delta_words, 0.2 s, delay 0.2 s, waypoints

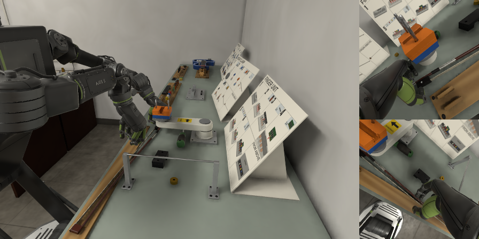R -171 374 654, -41 91 10, 90 42 -11, 24, tips 15 27 124, 24 66 125, 6 66 125, -10 40 66, -21 39 60. L -89 459 921, -3 100 -9, -96 0 27, 21, tips 17 -21 106, 17 -72 108, 6 -44 74, -10 -40 66, -22 -39 60. Base. Camera 470, 1 42 91, 100 -1 0

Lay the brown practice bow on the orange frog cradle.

R right 0 tipaway 0 close 1t500500499i501500501m500500500r500500500l500500500 L down 12 tipaway 0 open 1t500500500i500499500m500500500r500500500l500500500 B500499500
